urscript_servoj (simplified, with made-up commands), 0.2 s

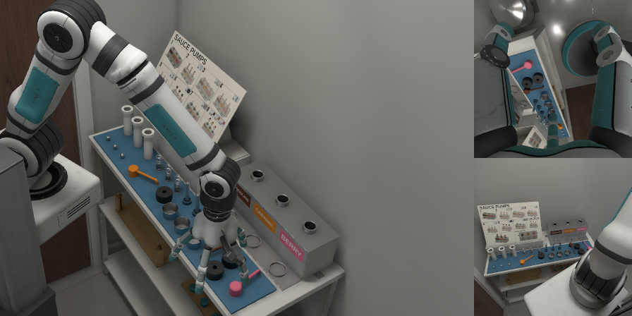R joints 73 17 119 0 44 -163, 189 -430 281, 0 0 -100, 0 100 0, 158, tips 0 -90 147, 85 -28 147, 53 73 147, -53 73 147, -85 -28 147. Torso joints 762. Base. Camera -564 -906 1330, 66 39 -64, 57 -82 9
servoj([1.2803, 0.2910, 2.0777, -0.0001, 0.7740, -2.8510])
rq_move(0)
set_thumb([0.000, -0.090, 0.147])
set_index([0.085, -0.028, 0.147])
set_middle([0.053, 0.073, 0.147])
set_ring([-0.053, 0.073, 0.147])
set_little([-0.085, -0.028, 0.147])
set_torso([0.762])
set_base([0.000, 0.000, 0.0000])

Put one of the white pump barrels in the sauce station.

servoj([1.2788, 0.2759, 2.0742, 0.0000, 0.7921, -2.8495])
set_torso([0.737])
